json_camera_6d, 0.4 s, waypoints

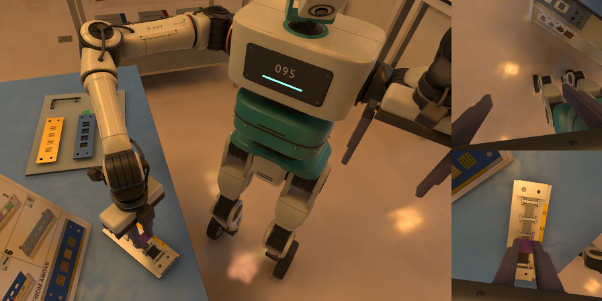R -199 208 732, -7 67 74, 59 -57 57, 24. L 297 41 575, -7 67 74, -86 -42 29, 128. Base. Camera 745, 7 -67 -74
{"right": {"position": [-0.199, 0.208, 0.732], "rotation": [-0.805, -0.476, 0.355, 0.590, -0.572, 0.570], "gripper": 0.024}, "left": {"position": [0.297, 0.041, 0.575], "rotation": [-0.506, 0.612, -0.607, -0.859, -0.418, 0.295], "gripper": 0.128}, "base": [0.000, 0.000, 0.000]}

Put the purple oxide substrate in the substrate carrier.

{"right": {"position": [-0.199, 0.218, 0.738], "rotation": [-0.805, -0.473, 0.358, 0.589, -0.567, 0.576], "gripper": 0.019}, "left": {"position": [0.297, 0.040, 0.575], "rotation": [-0.506, 0.612, -0.607, -0.859, -0.418, 0.294], "gripper": 0.128}, "base": [0.000, 0.000, 0.000]}
